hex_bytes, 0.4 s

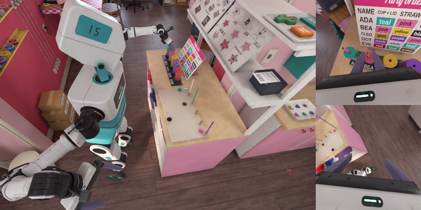R -157 687 121, 44 89 15, -41 34 -85, 128. L 173 845 1308, 50 82 28, 49 0 -87, 30. Base. Camera 1878, 3 80 60, 100 -4 0

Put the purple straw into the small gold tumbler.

8008008008008008000006838B95ED71D7E8920C33800800800
